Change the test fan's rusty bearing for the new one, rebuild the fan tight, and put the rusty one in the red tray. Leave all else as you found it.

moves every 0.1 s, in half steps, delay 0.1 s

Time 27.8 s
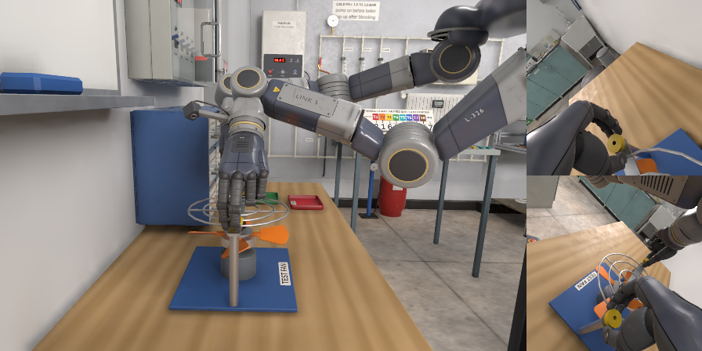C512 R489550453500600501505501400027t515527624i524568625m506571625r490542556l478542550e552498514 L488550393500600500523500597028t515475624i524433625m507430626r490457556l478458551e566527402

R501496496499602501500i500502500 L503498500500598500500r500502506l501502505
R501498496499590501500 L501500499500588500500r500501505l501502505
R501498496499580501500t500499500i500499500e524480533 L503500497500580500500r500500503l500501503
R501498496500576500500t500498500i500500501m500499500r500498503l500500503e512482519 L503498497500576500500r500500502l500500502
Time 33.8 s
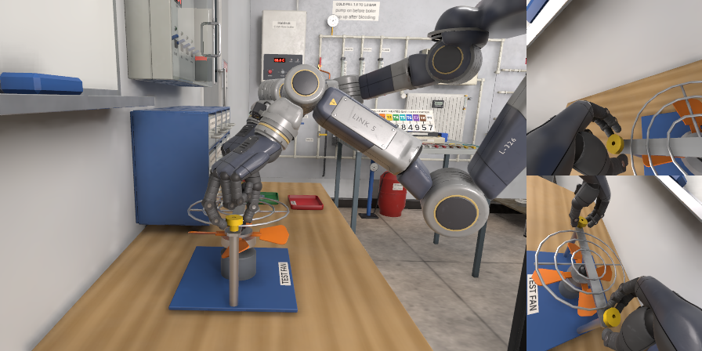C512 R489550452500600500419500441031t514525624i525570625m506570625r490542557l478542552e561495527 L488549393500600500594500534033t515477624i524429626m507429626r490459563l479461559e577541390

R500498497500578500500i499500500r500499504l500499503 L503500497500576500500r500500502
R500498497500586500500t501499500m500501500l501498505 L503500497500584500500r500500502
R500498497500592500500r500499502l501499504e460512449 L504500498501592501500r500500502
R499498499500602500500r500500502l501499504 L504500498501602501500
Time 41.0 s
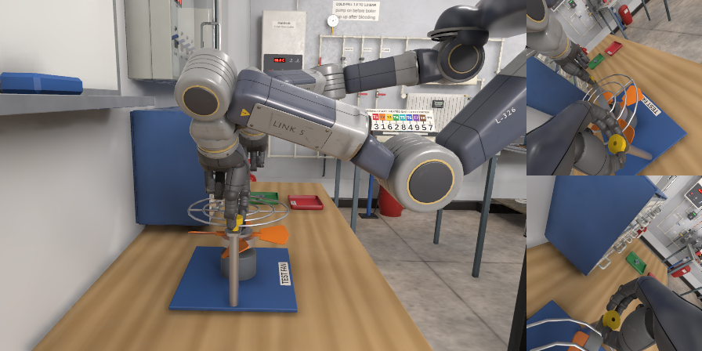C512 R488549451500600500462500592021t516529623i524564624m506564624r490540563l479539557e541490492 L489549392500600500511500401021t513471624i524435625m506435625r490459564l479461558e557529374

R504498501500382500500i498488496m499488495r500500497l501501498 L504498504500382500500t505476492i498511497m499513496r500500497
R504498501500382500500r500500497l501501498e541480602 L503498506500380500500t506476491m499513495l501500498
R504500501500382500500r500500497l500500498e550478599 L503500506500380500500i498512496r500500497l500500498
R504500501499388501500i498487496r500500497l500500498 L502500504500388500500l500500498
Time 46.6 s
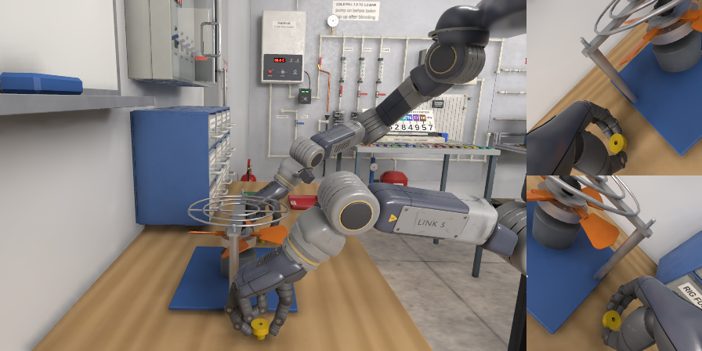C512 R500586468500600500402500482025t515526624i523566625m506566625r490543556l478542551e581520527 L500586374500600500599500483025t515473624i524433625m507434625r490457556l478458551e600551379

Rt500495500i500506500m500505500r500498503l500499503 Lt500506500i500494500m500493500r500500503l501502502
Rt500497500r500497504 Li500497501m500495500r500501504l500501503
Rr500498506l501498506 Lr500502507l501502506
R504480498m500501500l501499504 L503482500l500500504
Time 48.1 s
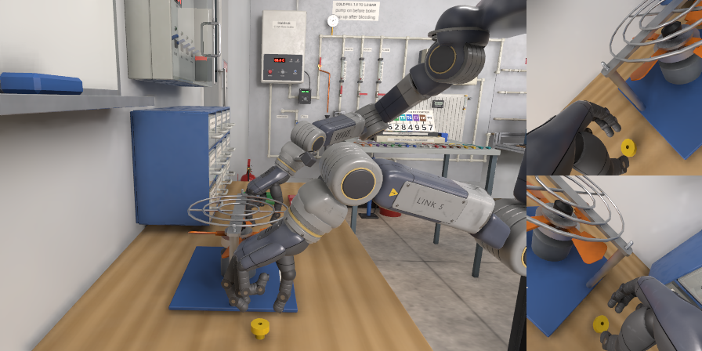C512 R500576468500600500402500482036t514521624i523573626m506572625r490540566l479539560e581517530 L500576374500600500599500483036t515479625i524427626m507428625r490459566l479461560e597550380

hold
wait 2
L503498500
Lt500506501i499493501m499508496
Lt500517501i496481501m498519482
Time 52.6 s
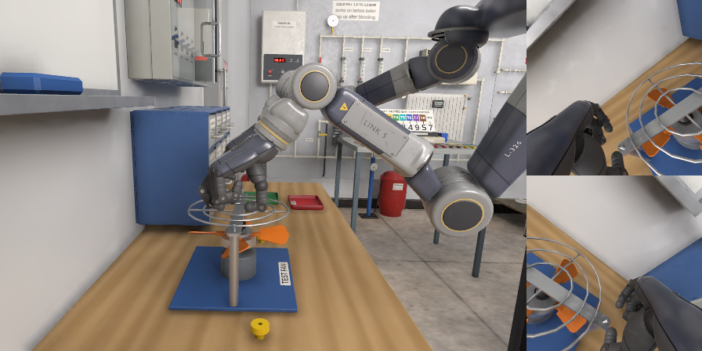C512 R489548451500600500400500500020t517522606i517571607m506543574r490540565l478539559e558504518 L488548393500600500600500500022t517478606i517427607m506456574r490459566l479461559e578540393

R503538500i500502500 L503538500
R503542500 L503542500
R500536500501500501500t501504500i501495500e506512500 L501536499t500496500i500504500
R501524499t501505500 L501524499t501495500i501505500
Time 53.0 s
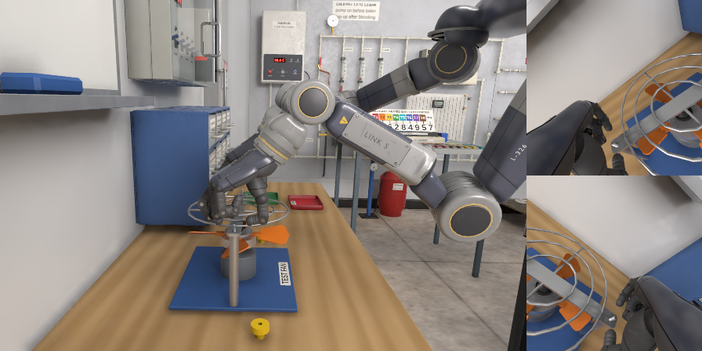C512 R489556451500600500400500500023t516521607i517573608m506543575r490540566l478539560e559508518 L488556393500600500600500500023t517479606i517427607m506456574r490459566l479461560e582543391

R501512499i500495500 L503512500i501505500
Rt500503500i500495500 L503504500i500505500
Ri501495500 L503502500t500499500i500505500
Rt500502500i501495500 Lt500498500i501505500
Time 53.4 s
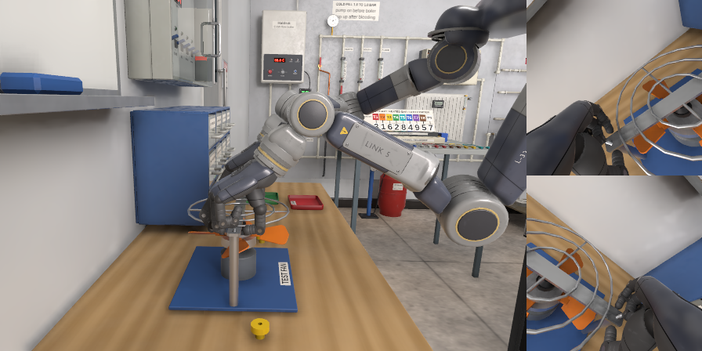C512 R488559451500600500400500500014t517526607i517566608m506543575r490540566l478539560e559509517 L488558393500600500600500500014t518474606i517434608m506456574r490459566l479461560e583543391

Rt500503500i500495500 Lt500497500i501505500
Rt500503500i500494500 Lt500496500i500505500
Rt500504500i500500499 Lt500496500i499500500
Rt500503498i501496497m500500499l501500499 Lt500497499i500503498m500500499r500500499
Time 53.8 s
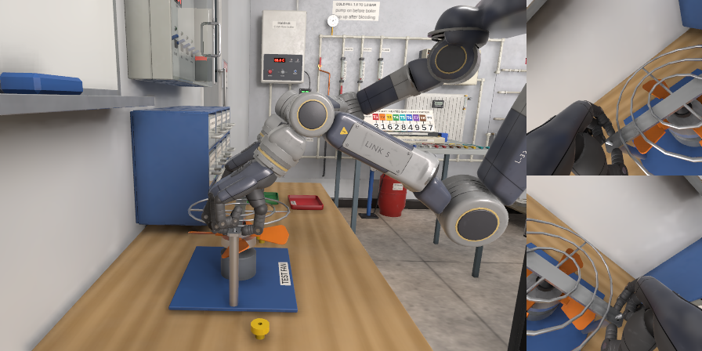C512 R488559451500600500400500500009t517529607i518563608m506543575r490540566l478539560e559509517 L488558393500600500600500500009t517471607i518437608m506456574r490459566l479461560e583543391

Rt501506496i502492495m500500497r500500497l501500497 Lt501494497i502508496m500500497r500500497l500500497
Rt501506497i502491496 Lt501490495i502512494
Rt501507497i502490496m500500497r500500497l501500497 Lm500500497r500500497
R503496500m500500497r500500497l501500498 L503498500t501489496i502512495m500500497r500500497l500500498
R503486500t500505498i500492497m500500497l500500498 L503488500m500500497l501500498
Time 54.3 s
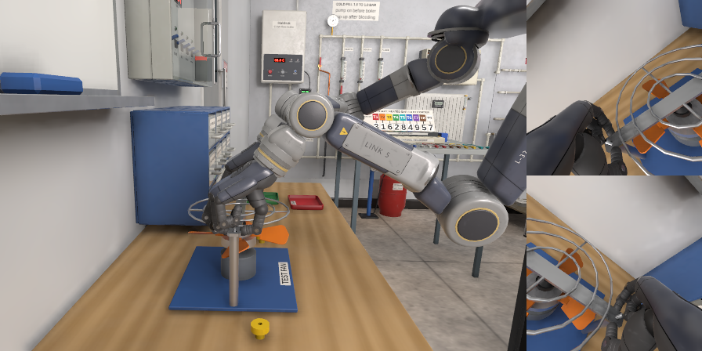C512 R488559451500600500400500500008t518530606i519562608m506543571r490540563l479539556e559509517 L488558393500600500600500500007t518470606i518438607m506456570r491459563l479461557e583543391

R501476499t500503498i500493497m500500497r500500497l500500498 L501478499t501493497i502509496m500500497r499500497l501499498
R501468499m500500497r500500497l500500498 L501468499t500495497i501508496m500500497r499500497l500499498
R504464501m500500497l500501498 L504464501t500496498i501507497m500500497l500500498
R514452511t500505497i501492496m500500497r500501498l500501498 L513452512m500500497r500499497l500500498
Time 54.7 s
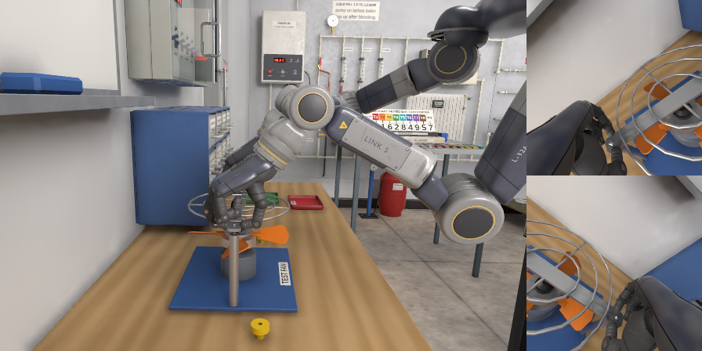C512 R488554452500600500400500500008t518530607i518562608m506544567r490540559l479540554e559507518 L488554393500600500600500500007t518470607i518438608m506456566r490460559l479460554e581542392

R528444529t500506497i502491496m500500497e514478529 L526442528t500495497i501508496m500500497l500499498
R547460552t500507496i502490495m500501498r500501498l500501499e541486553 L548460554t500494496i502509495m500499498
R566486573t500509496i502489495m500501498r499501499l500501499e570500566 L564484575t500493496i502510494r500499499l500499499
R575498584t500510495i502488494m500501499r499501499e588508567 L575496584t500492496i502511494r500499499
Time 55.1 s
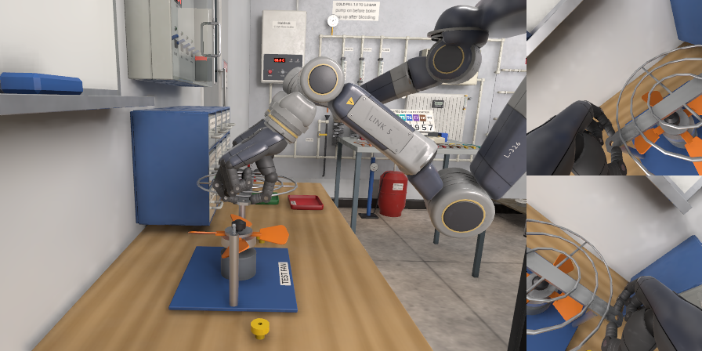C512 R496545460499600500400499500008t518530607i518562608m506544564r490541557l478541552e568504528 L496545402500600500600500500008t517469607i518438608m506455563r490459557l478459552e584542395

R575498584t501510495i502487494r499501499e598508562 L575498584t501490495i503512493
R573500583r500502499e605504555 L573500583i503513493r500499499
R572500581e612500548 L572500581
R573498580e617494539 L572498581
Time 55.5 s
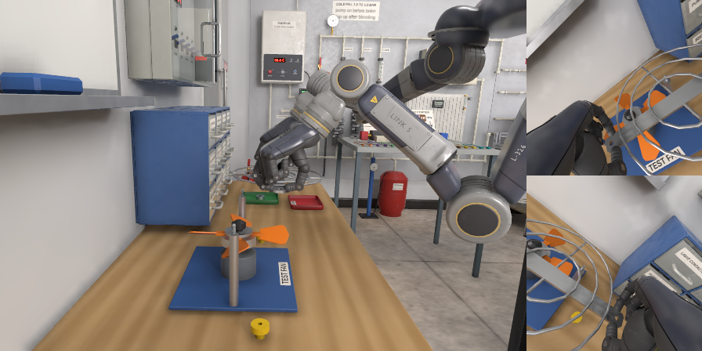C512 R511545479499600500400499500008t517530607i518561608m506545563r490543556l478541551e591505541 L511545420500600500600500500008t518469606i520439608m506455563r490458556l478458551e593545396

R573498580e624492529 L573498583
R575500581e631490516 L573500583
R573506580e630484505 L572504581
R566524573e623488492 L567524574
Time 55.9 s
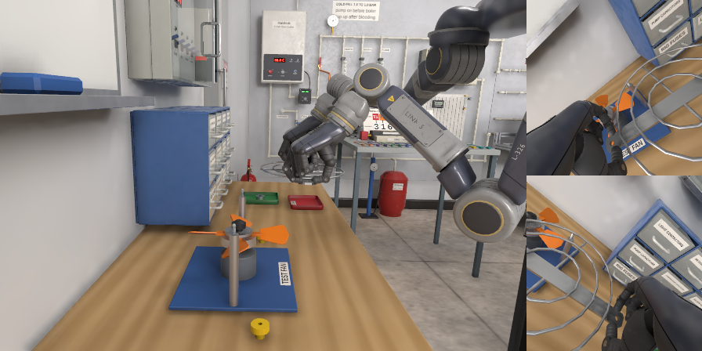C512 R527546497499600500400499500008t517530607i518561608m506545563r490543556l478541551e620503545 L527546438500600500600500501008t518469607i520439608m506455563r490457556l478458551e598545399

R557548565 L559548566
R538576541e571516474 L538578541
R519598518e528508488 L518598519
R506608503e493496504 L506608505501502499500
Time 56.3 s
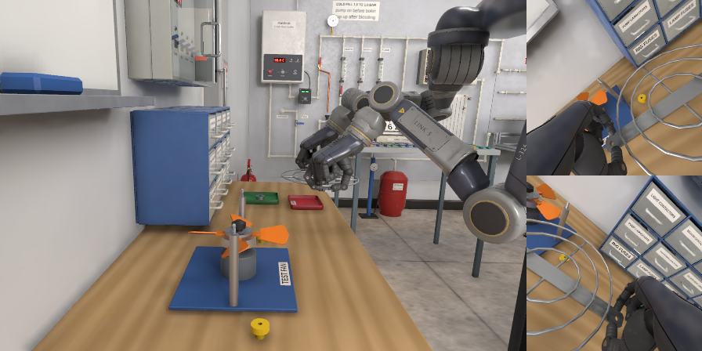C512 R537559509499600500400499500008t517530607i518561608m506545563r490543556l478541551e636505540 L537559451500600499600500501008t518469607i520439608m506455563r490457556l478458551e603548394

R501608499e473494511 L501606501
R500604497e468506508 L501604499
R501596496e477528495 L503596500
R501574496 L504572498
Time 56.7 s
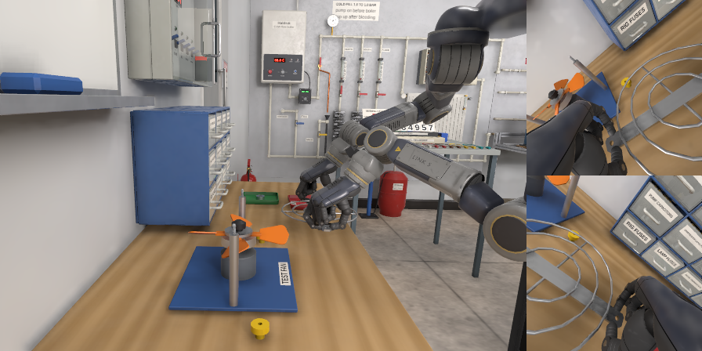C512 R538582510500600500400500500008t518530607i518561608m506545563r490543556l478541551e631507541 L537582451501600500600499500008t518469607i520439608m506455563r490457556l478458551e606550386

R500548497 L501546499
R500526497 L501526499
R500512497 L501514499
R501506499 L501506499
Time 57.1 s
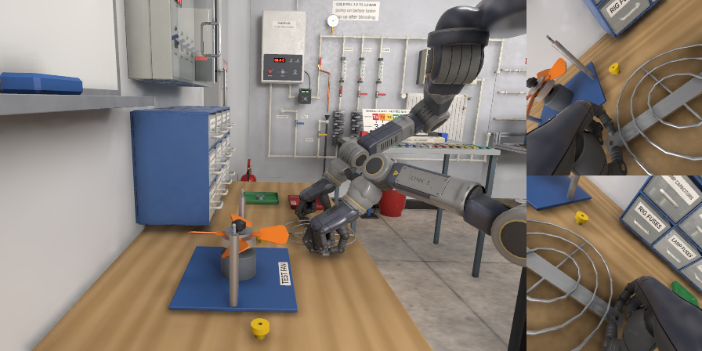C512 R538592510500600500400500500008t517530607i518561608m506545563r490543556l478541551e631511539 L538592451500600500600500500008t518469607i520439608m506455563r490457556l478458551e607550385

R501508499 L501506499
hold
hold
R500506497500498497500t500505498i501494498 L501504499499498499500t501495498i500506498
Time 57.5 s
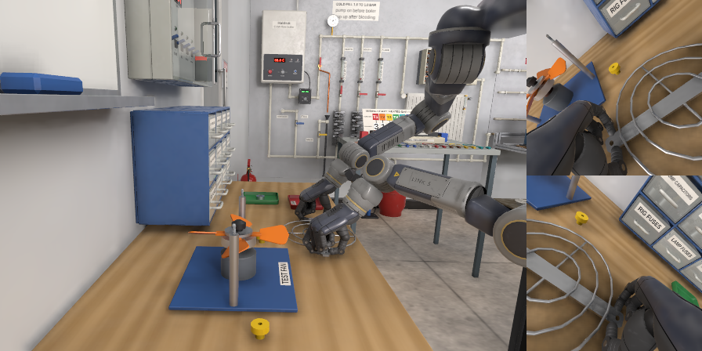C512 R538592510499600500400499500008t518530607i518561608m506545563r490543556l478541551e631511539 L537592451500600500600500500007t518469606i520439608m506455563r490457556l478458551e607550385

R500504497500496497500t500500501i500499500 L501502499499496499500t500500501i500501500
Rt500498500i500501500 Lt500502500i500499500
R501504499t500497500i500502500 L501502499t500503500i500498500
Rt500495500i500503500 Lt500505501i500497500
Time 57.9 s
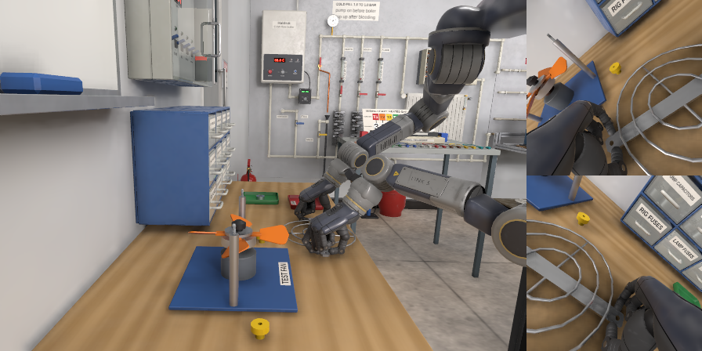C512 R537592510500600499400500498010t517529606i518562607m506545563r490543556l478541551e629510540 L537592451500600500600500502010t518471607i520437608m506455563r490457556l478458551e607550385

R503502497t499492500i499509500m500499503r500499502l500499501 Lt499508500i499491500m500501503r500501502l500501501
Rt499491501i498511501m500500506r500500504l500499504 Lt499509500i498490500m500501507r500503503l500501504
R503496500t499492501i498511501m500500506r500499504l500499503 L501496496t499508500i498491500m500502507r500502506l500501503
R501476501t500494501m500500506r500498506l501499505 L501476496i497494500m500500506r500501504l501501505
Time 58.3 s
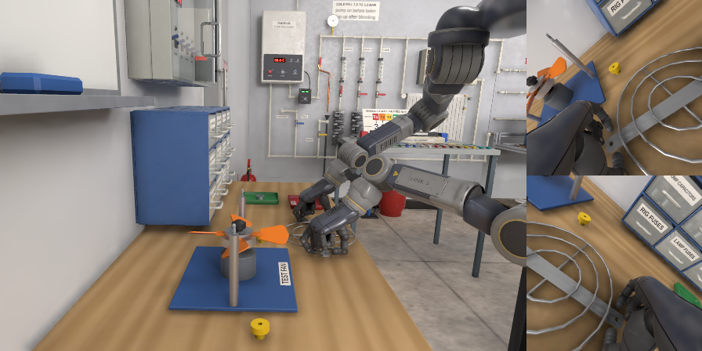C512 R538592509500600499400500498023t516520607i517572607m506544568r490542559l478540554e629510540 L538592451500600500600500501023t517480607i518427607m506456569r490460559l478460554e607550385

R501452501501500501500t501500500i499502500m500499506r500498507l501499505 L500452497t500499500i498498500m500500505l500500503
R501444499t500505499i501495499m500499504r500499504 L501444499t500497500i499502500r500500502l500500503
R501450499t500504500i500497500r500500502 L503452497t500497500r500500502
R501470499t500503499i501497499 L501470499t500498500i500503500r500500502
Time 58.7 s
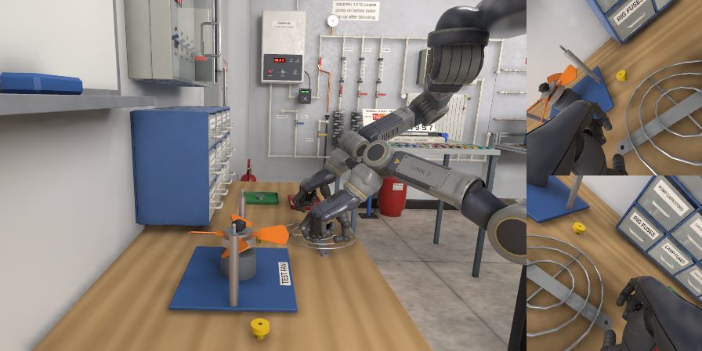C512 R538582509499600500400499498021t517522606i517572607m506543574r490540565l479539559e631504542 L538582451500600500600500502022t517479607i517427607m506457574r490460563l478460558e606550387

R501490499t500507498i501494498m500500497r500500498l500500498 Lr500500502l501500501
Rt500498500i500499500m500500501r500500501l500500501 Lr500500502
Rt500502500i500496500m500500499r500500499l500500499 Lr500500502
Rt500497501i499503501m500500502r500500502l500500501 Ll500501501
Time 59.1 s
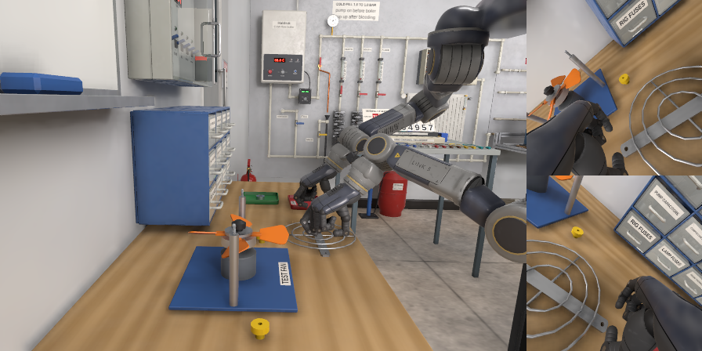C512 R538581509499600500400499498018t517523606i517569607m506543573r490540565l479539559e630503543 L537581451500600500600500502020t517478607i517429607m506457574r490460565l479460559e606550387

Rr500500501 Lt500502504i500496506m499500505
Lt501510513i501486515m499497522
Lt502523516i503474516m498475542
Lt498530511i506475510m500451543
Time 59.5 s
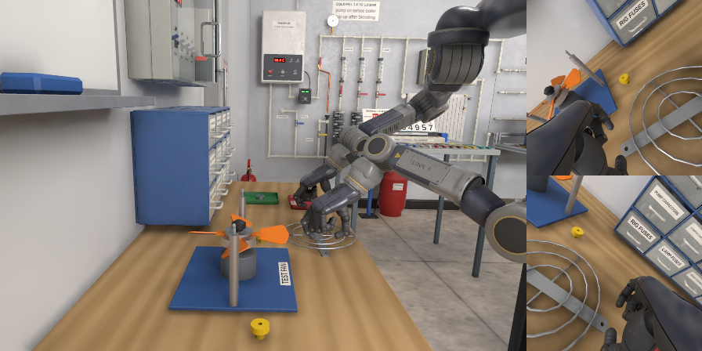C512 R538581509499600500400499498020t516522606i517571607m506543574r490540566l478539559e630503543 L537581451500600500600500502041t518489619i517412623m505452599r490460566l479461560e606550387

Lt499523504i506482502m501443527
Lt498511500m502464508
Lt499504499m501482500
hold
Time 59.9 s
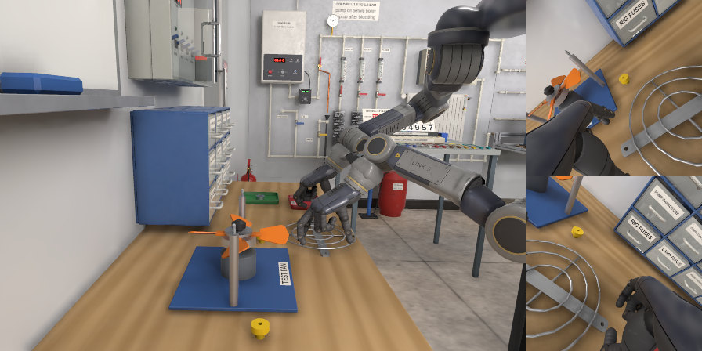C512 R538581509499600500400499498020t516522606i517571607m506543574r490540566l478539559e630503543 L537581451500600500600500502096t516511623i523396625m506397625r490460566l479461560e606550387

Ri500501501 Lm500496500
Rt501498504i500504506m499500504
Rt501489513i501514515m499503520
Rt501479517i504526516m498524542
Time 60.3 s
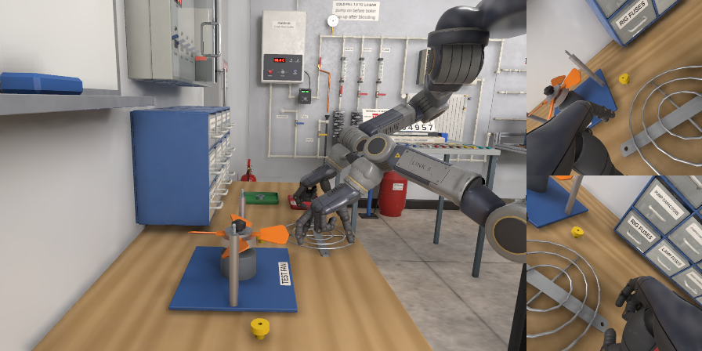C512 R538581509499600500400499498026t517519612i517577615m506543581r490540566l478539559e630503543 L537581451500600500600500502096t515512623i523396625m506394625r490460566l479461560e606550387

Rt499472512i506527509m500555544
Rt500477504i505515503m501552528
Rt498487499i503505500m502537508
Ri502503500m501517500
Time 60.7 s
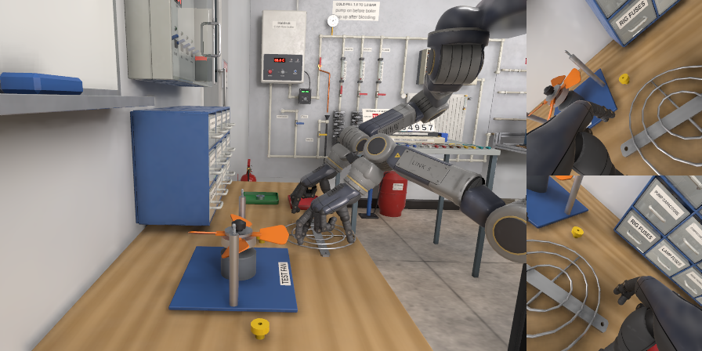C512 R538581509499600500400499498096t517490624i523603625m506598626r490540566l478539559e630503543 L537581451500600500600500502096t515512623i523396625m506394625r490460566l479461560e606550387

Rt498498499
hold
Rt500499500
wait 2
L497490480t500494502i501503501m500503500
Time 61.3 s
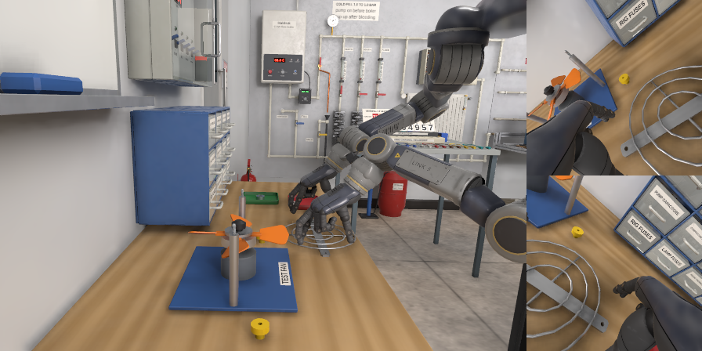C512 R538581509499600500400499498096t515487623i524604625m506606625r490540566l478539559e630503543 L537581451500600500600500502096t515512623i523396625m506394625r490460566l479461560e606550387

R498496496t500509502i500496501m500496500 L492478456501504501500t500491502i501505501m500505500
R489484479500508500500t500517502i500488501m500488500 L482464428500508500500i500504500m500505500
R479468458500520500500i500490500m500488500 L476454406500510500500t500495500m500505500
R464452433500534500500t500511500i500494499m500488500 L474448393500510500500m500505500
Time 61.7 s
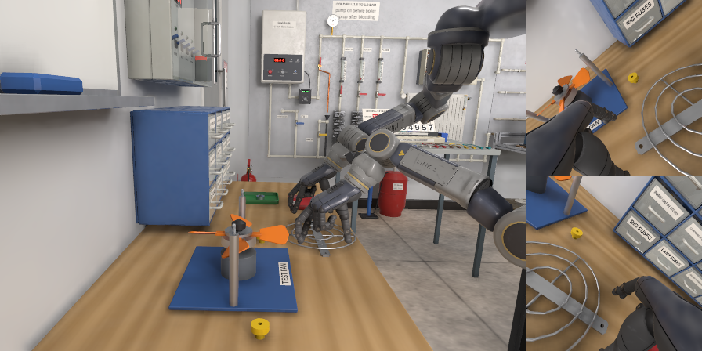C512 R536579507500600500400500503082t515500625i524595627m506598625r490540566l478539559e629509541 L534575440500600500600500498087t515504625i523404627m506399625r490460566l479461560e608551380

R455438416500542500500t500509499i500493499m500488500e418594459 L474446390500510500500m500504500
R452434414501544499500t500510500i500490500m500488500e388584455 L474448396500510500500t500499500i501493498m500501500
R454436418503542500500t500511500i500489500m500488500e376580436 L476452403500510500500t500491501i500497499m500504500r500500499l500500499
R458444422501542501500t500504500i500489500m500495500e373566427 L478454410499510501500t500501500i500497498m500501500r499500500l501500500
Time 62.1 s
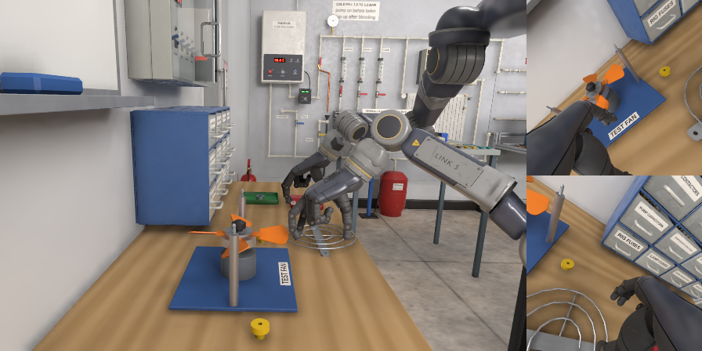C512 R526566490500600500405500532057t515512625i524584626m506583625r490540566l478539559e608528530 L529564417500600500600500490084t515502625i523403627m506403625r490460566l479461560e610552375

R464452425500540500500t500502500i500496500m500495500e369538429 L479458414499508501500
R464456425501538499500t500502500i500496500m500496500e360502439 L481458416500508500500i501496498r500500501
R458458419501538499500t500499500m500499500e346462448 L478456413500508500500i501496498
R454462412500540500500t500507499i500494499m500497499r500500499e343436442 L476454409500510500500i501496498e456492538
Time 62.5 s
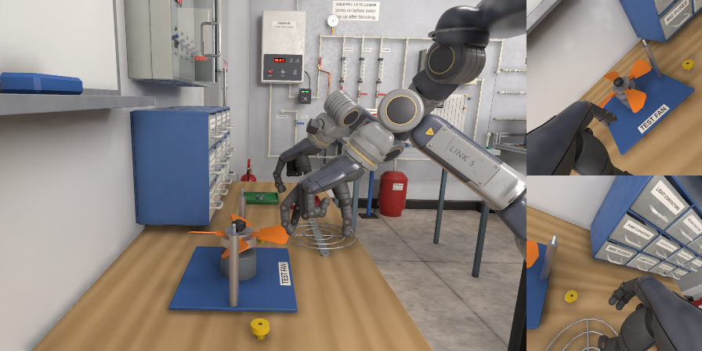C512 R517555473500600500419500559045t515516625i524577626m506576625r490540566l478539559e578529516 L524554399500600500599500484083t515503625i523405627m506404625r490460566l479461560e606551378

R449466405500542500500t500503499i500498499r500499500e351416428 L476452406500510500500i500494498e439486541
R448474398500544500500t500510498i500495499m500494499r500500498l501500499e359390416 L476452403499510501500t500491501i500495499m500504500r500500498l500500499e422480536
R446480394500546500500t500498500i500502500m500501500r500500501l501500501e380384400 L477458407497510500500t500482501i499500500m500509500r500500497l500500497
R443486394500546503500m500502501r500500501e414412375 L484474424499508499500t500477501i500505501m500511500r500500497
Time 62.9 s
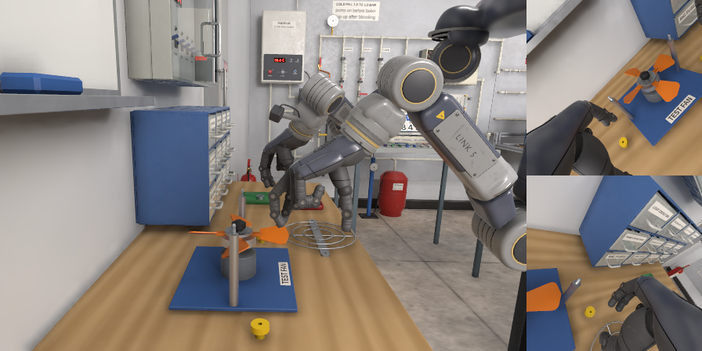C512 R506549453501600500443500582034t515523623i524572625m506572624r490540565l479539559e548507498 L518544378499600500597501476079t515498625i523403627m506406625r490460565l479461559e591548385

R445494396499544501500r500500501l500500501e449448361 L490488447500506500500t500508499i501498499m500496500r500500501l500500501
R454500409499540501500e474470368 L496496475i501497498
R461504428499536501500e489476380 Li500497498
R466510437499534501500 Lt500505499i500499499m500498500
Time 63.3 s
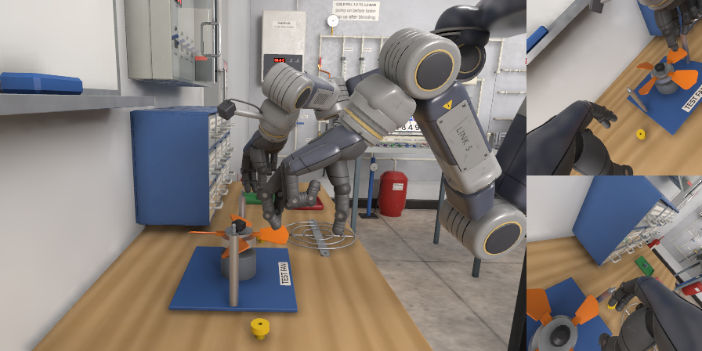C512 R494548432500600500472500596042t515518624i524575625m506575625r490540566l479539560e541498470 L516542368500600501596500473080t515499625i524403626m506405625r490460565l479461559e585546385

R473524453500522500500 Lt500502500i500501500m500499500
R482536467500510500500 Lt500501500i500501500
R491526486
L501498501
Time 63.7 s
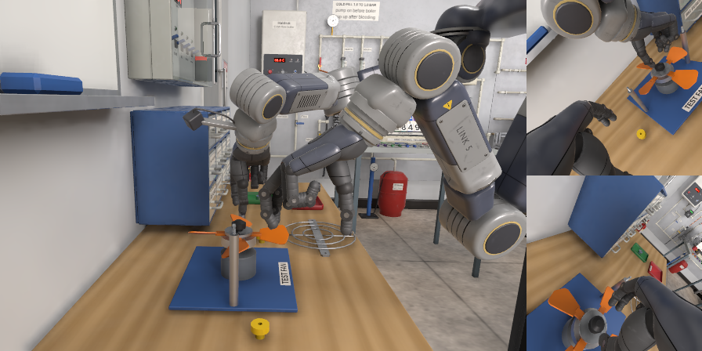C512 R489554422501600500486500599042t515518624i524575625m506575625r490540566l479539560e543497453 L516542368500600500596500473084t515503625i524404626m506404625r490460566l479461559e585546385

R502500504
hold
hold
hold
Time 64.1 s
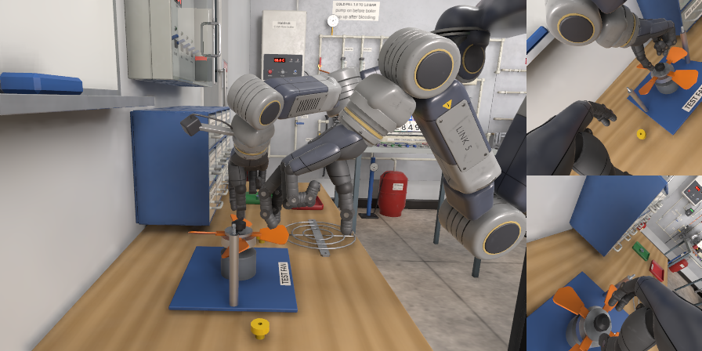C512 R489554422500600500485500599042t515518624i524575625m506575625r490540566l479539560e543497454 L516542368500600500596500473084t515503625i524404626m506404625r490460566l479461559e585546385

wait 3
R500514503
R500528503
R500530503
R501524501500500503500t500504501i500497501m500496500
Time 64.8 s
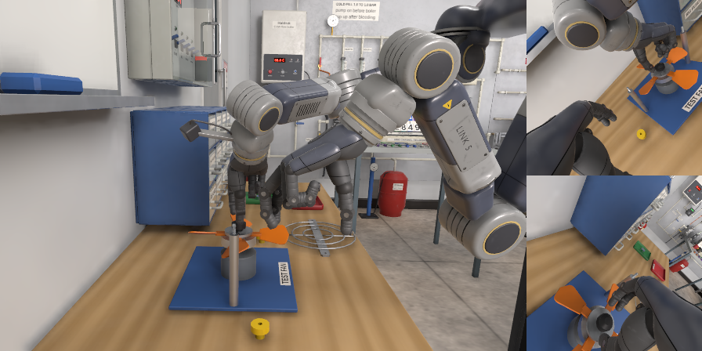C512 R488558422501600500485500599042t515518624i524575625m506575625r490540566l479539560e544499452 L516542369500600500596500473084t515503625i524404626m506404625r490460566l479461559e585546385

R503518503t500512501i500489501m500488500
R501510501t500509500i500492500m500491500
R501502501t500509498m500495499r500500499l500500499
Rt501517495i499493498m500493497r500500497l500500497
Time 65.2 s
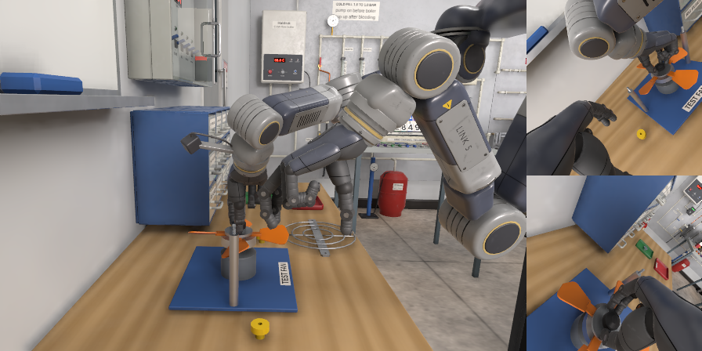C512 R488562422499600500485500599025t515526625i524566626m506566626r490540566l479539560e545500452 L516542369500600500596500473084t515503625i524404626m506404625r490460566l479461559e585546385

Rt502524492i499490497m500490496
Rt502524492i499490497m500489496r500500497l501500497
Rt503525490i499489496m500489495r500500497l501501498
Rt503525491r500500497l501501498
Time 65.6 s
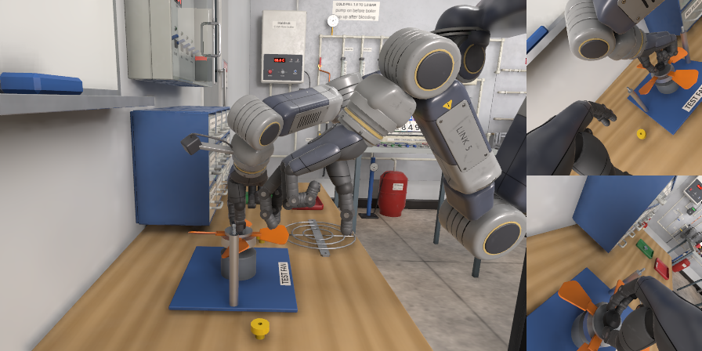C512 R488562422500600500485500599020t515529624i524564625m507564624r490540562l479540556e545500452 L516542368500600500596500473084t515503625i524404626m506404625r490460566l479461559e585546385

Rt504527490i498488496m499487495r500500497l500500498
Rr500500497l500500498
hold
Rm500488495r500501498l500501498
R502498504500496500500t504525491i498489497m500489496
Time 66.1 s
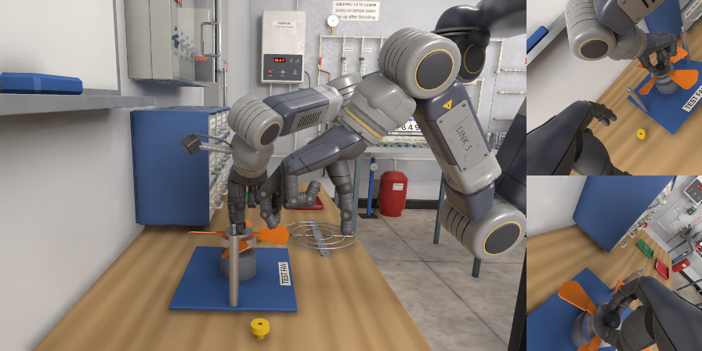C512 R488562422500600500485500599020t515529624i524564625m506564625r491540559l479540553e545500452 L516542368500600500596500473084t515503625i524404626m506404625r490460566l479461559e585546385

R502498504500470500500
R500498503500440500500t503524492i499490497m499490496r499501499l500501499
R500498503500424500500t502522493e488512591
R500498503500406500500t499522493i499490497m500492497r499501499l500501499
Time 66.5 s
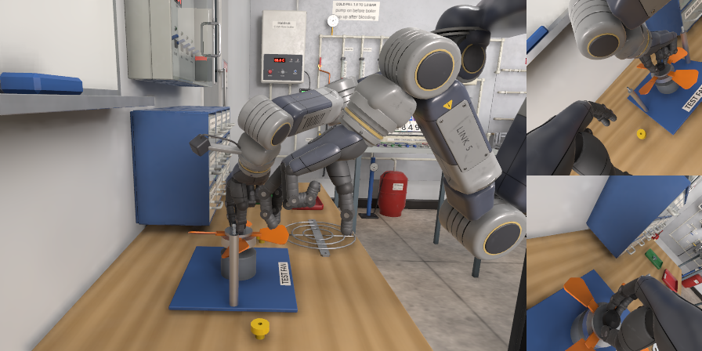C512 R488562422500600500457500590020t517529624i524564625m505563625r490541557l478541552e543503465 L516542368500600500596500473084t515503625i524404626m506404625r490460566l479461559e585546385

R501498501500390500500t499521493i498491497r500501499e498502619
R501498501500382500500t498520494m501493498
R504498501500380500500i499492498r500501499e515492621
R504498501500380500500m500493497
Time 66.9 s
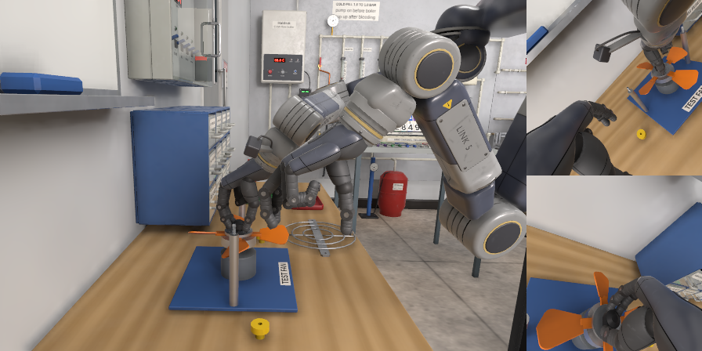C512 R488562422500600500405500532020t517529624i523564625m506563625r490542556l478542551e543503490 L516542369500600500596500473084t515503625i524404626m506404625r490460566l479461559e585546385

R504498501500384500500t499519494e520474596
R504498501499400501500t498517495m500493497e513464570
R506498503497418500500t498516495
R503500503499428499500
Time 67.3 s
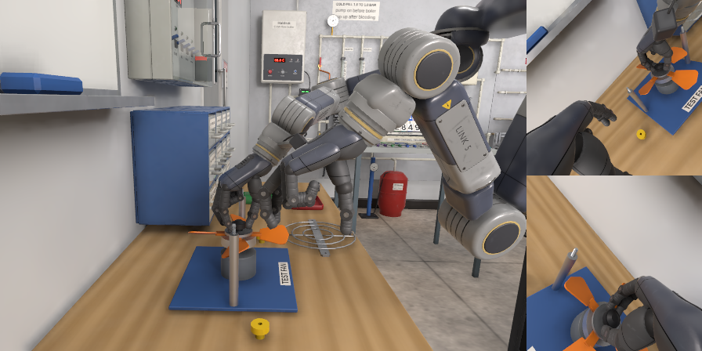C512 R489562422500600501410500456020t516530624i524565625m506565625r490543556l478542551e547497505 L516542369500600500596500473084t515503625i524404626m506404625r490460566l479461559e585546385

R503500503500432500500
R503498503499434501500t500517495m500491497
R503498503499434501500
R503498503500434500500
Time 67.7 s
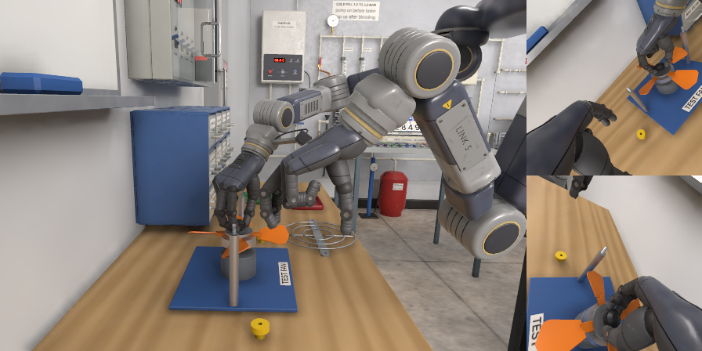C512 R489562422500600500443500418020t515530624i524565625m506565625r490543556l478542551e548498506 L516542369500600500596500473084t515503625i524404626m506404625r490460566l479461559e585546385

R503500503500428500500e492522465
R503500503500420500500
R503498503500418500500t500513496i498492498m500492497
R504498501499446499500t500506499i499496499m500496499
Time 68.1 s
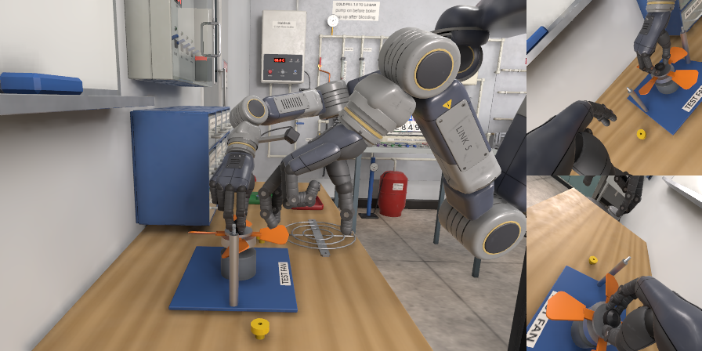C512 R489562423499600500494500400020t515530624i524565625m506565625r490543556l478542551e545502496 L516542369500600500596500473084t515503625i524404626m506404625r490460566l479461559e585546385

R504498501500484500500t500499500i500501500m500501500
R504498501500528500500t500499500i500502500m500502500e506498525
R504500501501564499500t500498500i500503500m500503500
R503500500500580500500t501497500i500504500m500504500
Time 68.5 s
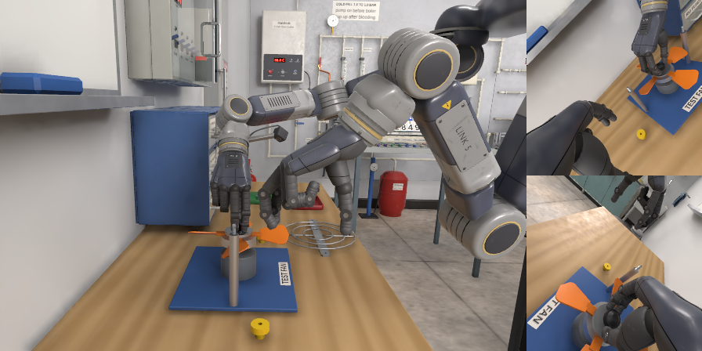C512 R489562423500600500494500400025t515528624i524567626m506568626r490543556l478542551e546501500 L516542369500600500596500473084t515503625i524404626m506404625r490460566l479461559e585546385

R503498500499578501500t500496500m500503500r500500503l501498502
R501498499500572500500t500496500r500499504l500499503e511488529
R503500497499570499500r500498507l501498506e510520507
R501500496500574500500l500499504e517550494
